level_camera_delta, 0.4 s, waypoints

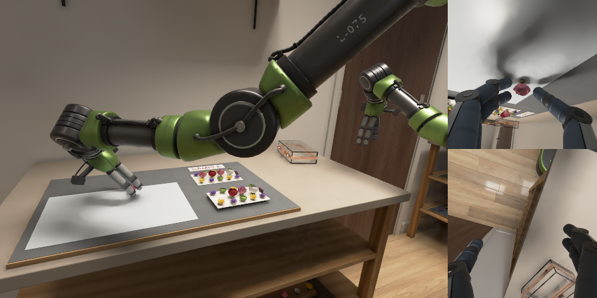R 556 214 953, 0 100 -1, -70 0 -71, 123, tips 0 -71 145, 12 70 146, -12 70 146. L -240 301 645, 43 82 39, -70 3 72, 32, tips 0 25 145, 12 -24 147, -12 -24 146. Base. Camera 337, 1 28 96, 100 -4 0

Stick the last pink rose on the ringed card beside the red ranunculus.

R500500500500500500501t500500500i500501500m500501500 L495484495499500501501t500500500i500500500m500500500 B500500500
